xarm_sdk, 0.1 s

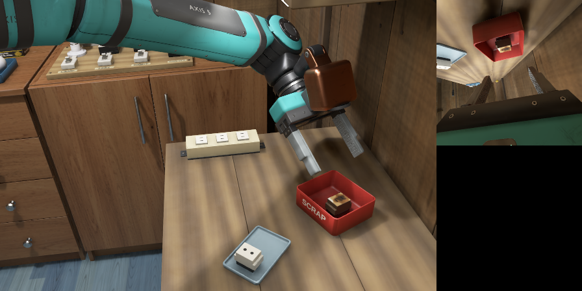R 646 -249 904, -26 -75 -61, 94 -34 0, 80. Camera 137 -481 1290, 60 58 -55, 66 -75 -6
arm.set_servo_cartesian([646.5, -249.4, 904.4, 179.6, 52.4, 69.9])
arm.set_gripper_position(616)

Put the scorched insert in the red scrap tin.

arm.set_servo_cartesian([652.9, -231.0, 933.6, 179.6, 52.5, 69.9])
